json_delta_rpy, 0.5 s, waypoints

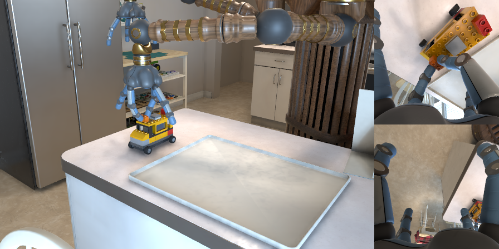R 752 -351 1233, 0 0 -100, 0 100 0, 195, tips 0 -110 179, 109 0 179, 0 109 179, -109 0 179. L 840 170 1043, 0 0 -100, -86 -51 -1, 12, tips 0 15 179, 132 0 169, 0 -17 179, -132 0 169. Base. Camera 1128 1309 1439, -35 -87 -35, -93 37 1

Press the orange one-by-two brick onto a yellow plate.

{"right": {"position": {"x": 0.0, "y": -0.1, "z": 0.0}, "ring": {"ring_x": 0.1, "ring_y": 0.0, "ring_z": 0.0}}, "left": {"position": {"x": 0.3, "y": 0.7, "z": -1.7}, "grip": 0.00, "thumb": {"thumb_x": 0.0, "thumb_y": -3.5, "thumb_z": -1.8}, "index": {"index_x": 0.5, "index_y": 0.0, "index_z": -0.7}, "middle": {"middle_x": 0.0, "middle_y": 4.6, "middle_z": -2.2}, "ring": {"ring_x": -0.6, "ring_y": 0.0, "ring_z": -0.2}}}
